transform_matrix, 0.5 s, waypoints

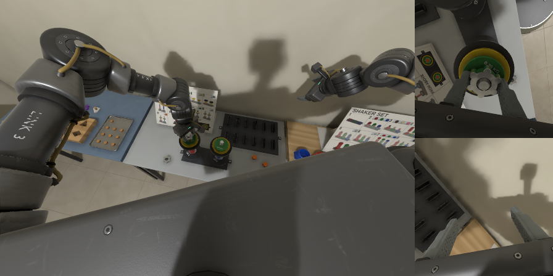R 484 -582 405, 62 -24 -75, 44 -68 59, 84. L 464 -5 246, 0 0 -100, -54 84 0, 46. Base. Head -14 62. Camera 112 -15 860, 46 -11 -88, -24 -97 0
right matrix: 0.648 0.444 0.619 0.484 0.695 -0.677 -0.243 -0.582 0.311 0.588 -0.747 0.405; gripper: 0.084
left matrix: -0.843 -0.538 0.001 0.464 -0.538 0.843 -0.004 -0.005 0.001 -0.004 -1.000 0.246; gripper: 0.046
base: 0.000 0.000 0.000
head: -0.241 1.080

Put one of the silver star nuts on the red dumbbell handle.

right matrix: 0.648 0.444 0.618 0.485 0.695 -0.677 -0.243 -0.582 0.311 0.587 -0.747 0.404
left matrix: -0.853 -0.522 0.000 0.464 -0.522 0.853 -0.003 -0.005 0.002 -0.002 -1.000 0.244; gripper: 0.061
